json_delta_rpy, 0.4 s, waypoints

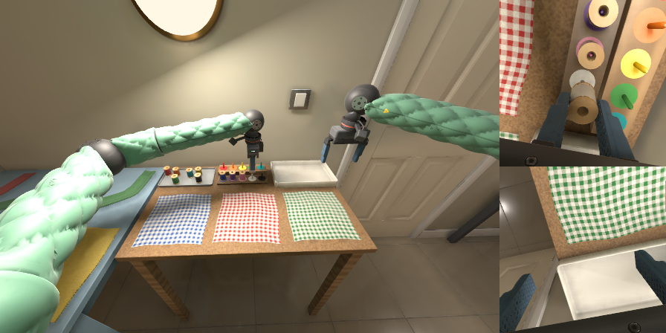R 656 -360 194, 0 0 -100, 0 100 0, 110. L 774 -43 92, 0 0 -100, 100 -1 0, 29. Base. Camera 151 -7 532, 81 -3 -58, -4 -100 0

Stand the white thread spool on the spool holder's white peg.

{"right": {"position": {"x": 0.3, "y": 0.3, "z": 0.0}}, "left": {"position": {"x": -0.7, "y": -0.2, "z": -10.5}, "rotation": {"roll": -0.1, "pitch": 0.0, "yaw": 0.4}, "grip": 0.21}, "base": {"forward": 0.4, "left": -0.4, "turn_left": 0.0}}
